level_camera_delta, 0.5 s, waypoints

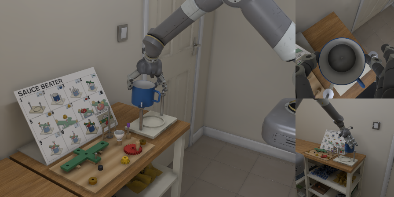R -2 474 1332, -14 86 49, 96 0 28, 101, tips 0 -70 175, 30 96 176, 0 55 178, -30 96 176. Camera 669, 1 38 93, 100 -3 0

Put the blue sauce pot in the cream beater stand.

R546550464500498498485t500523500i500500499m500465495r500500499
